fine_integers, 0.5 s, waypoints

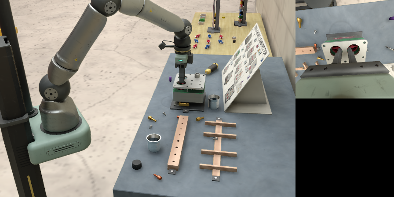R 571 -53 110, 0 0 -100, 62 79 0, 19. Base. Camera -150 -1234 746, 37 80 -47, 90 -44 -4
57120,-5340,10988,-10246,-29692,6,1912,0,0,0

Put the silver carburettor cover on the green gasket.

57113,-5335,10201,-10252,-29726,17,903,-6,-12,1
